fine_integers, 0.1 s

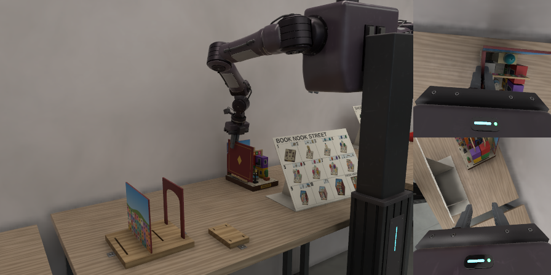R 431 -298 433, 11 29 -95, 94 -35 0, 42. L 576 80 186, 28 0 -96, -1 -100 0, 5. Base. Camera -694 1031 532, 83 -52 -19, -54 -84 -2
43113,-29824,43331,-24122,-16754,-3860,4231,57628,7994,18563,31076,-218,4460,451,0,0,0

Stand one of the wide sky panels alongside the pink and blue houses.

43111,-29832,43324,-24128,-16755,-3865,4231,57658,7885,18282,31073,-357,4442,40,12,-2,-1
